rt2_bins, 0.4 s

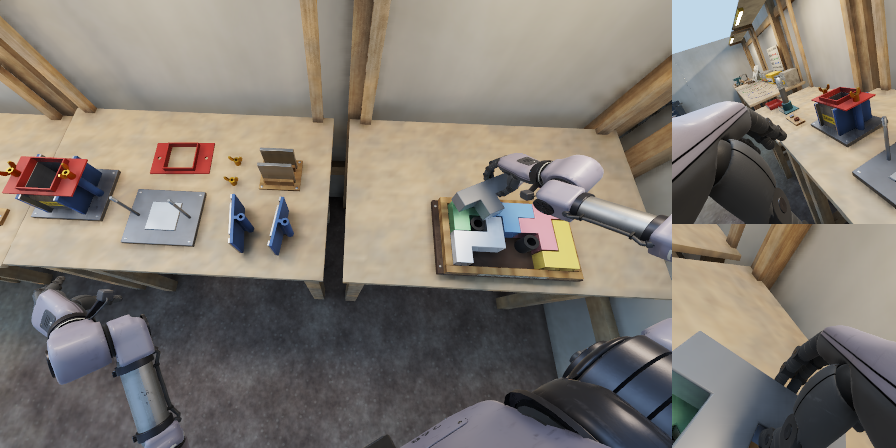R 369 -618 146, 0 0 -100, 100 -8 0, 43, tips 14 14 125, 23 73 126, 5 73 126, -12 43 56, -28 41 51. L 536 424 233, 45 1 -89, -61 -72 -32, 96, tips 15 12 123, 26 -105 124, 5 -106 125, -16 -106 122, -40 -102 103. Base. Camera 210 -25 877, 32 -16 -93, -45 -89 0

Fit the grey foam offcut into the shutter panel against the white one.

0 121 143 128 128 129 187 179 129 128 127 128 128 128 128 128 128 128 128 128 128 128 128 128 128 128 128 128 128 0 128 128 128 128 128 128 128 128 128 128 128 128 128 128 128 128 128 128
